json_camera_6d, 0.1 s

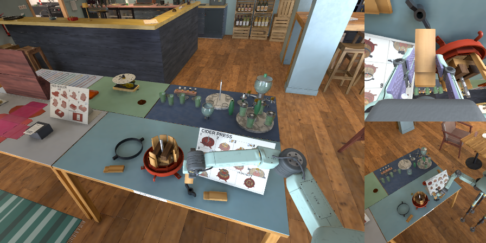R 39 252 964, -6 41 91, -100 -5 -4, 41. Base. Camera 952, -4 -79 -62
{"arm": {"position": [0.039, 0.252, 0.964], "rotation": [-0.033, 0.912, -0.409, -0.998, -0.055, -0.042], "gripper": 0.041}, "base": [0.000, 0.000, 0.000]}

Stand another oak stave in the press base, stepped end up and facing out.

{"arm": {"position": [-0.012, 0.238, 0.978], "rotation": [-0.019, 0.955, -0.295, -0.999, -0.032, -0.040], "gripper": 0.032}, "base": [0.000, 0.000, 0.000]}
